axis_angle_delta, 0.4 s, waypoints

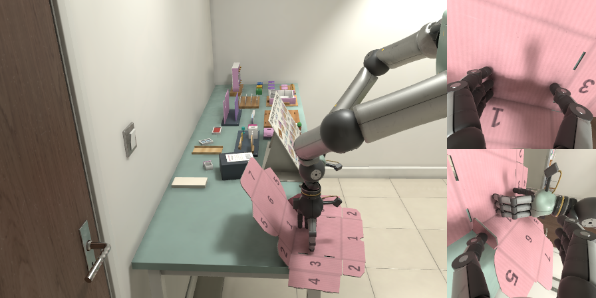R 483 -119 121, 17 92 -34, -16 37 92, 120, tips 0 -71 145, 23 68 147, 0 67 147, -23 68 147. L 466 24 19, 0 0 -100, -18 98 0, 98, tips 0 60 145, 23 -58 146, 0 -56 146, -23 -59 146. Base. Camera 429 1162 814, 24 -89 -40, -97 -24 -5

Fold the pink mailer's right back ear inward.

right position: 2.1 4.9 -0.7; rotation: 0.53 0.65 -0.54 10.9; gripper: 11.7; thumb: 0.0 0.3 0.1; index: 0.0 0.0 0.0; middle: 0.0 0.0 0.0; ring: 0.0 0.0 0.0
left position: -0.1 0.1 -0.6; rotation: 0.94 0.35 -0.04 0.8; gripper: 10.2; thumb: 0.0 -0.2 0.0; index: 0.0 0.2 0.1; middle: 0.0 -0.5 0.0; ring: 0.0 0.2 0.1
base: 0.0 0.0 0.0
